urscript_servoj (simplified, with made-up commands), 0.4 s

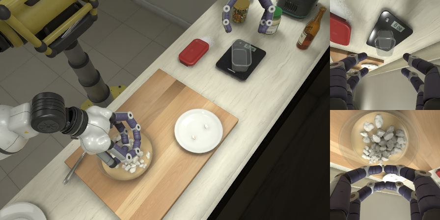R joints 105 53 -92 106 96 -67 -74, 777 -271 155, 37 35 -86, -63 78 5, 4, tips 29 -20 210, 29 9 211, -29 10 211, -29 -10 211. L joints 108 63 -102 86 -53 60 46, 840 438 168, 35 -60 -72, 87 50 0, 120, tips 29 73 235, 29 -73 234, -29 -73 235, -29 74 235. Torso joints 592. Camera 1129 -416 1001, -35 33 -88, 79 60 -9
right: servoj([1.8317, 0.9283, -1.6004, 1.8483, 1.6732, -1.1702, -1.2918])
right: rq_move(251)
right: set_thumb([0.029, -0.020, 0.210])
right: set_index([0.029, 0.009, 0.211])
right: set_middle([-0.029, 0.010, 0.211])
right: set_ring([-0.029, -0.010, 0.211])
left: servoj([1.8835, 1.0922, -1.7762, 1.5033, -0.9308, 1.0499, 0.8078])
left: rq_move(103)
left: set_thumb([0.029, 0.073, 0.235])
left: set_index([0.029, -0.073, 0.234])
left: set_middle([-0.029, -0.073, 0.235])
left: set_ring([-0.029, 0.074, 0.235])
set_torso([0.592])

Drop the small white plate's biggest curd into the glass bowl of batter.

right: servoj([1.8034, 1.0046, -1.6058, 1.9023, 1.6721, -1.1649, -1.3231])
right: rq_move(255)
right: set_thumb([0.029, -0.018, 0.209])
right: set_index([0.029, 0.006, 0.209])
right: set_middle([-0.029, 0.004, 0.208])
right: set_ring([-0.029, -0.004, 0.208])
left: servoj([1.8832, 1.0907, -1.7768, 1.5014, -0.9310, 1.0523, 0.8074])
left: rq_move(102)
left: set_ring([-0.029, 0.073, 0.235])
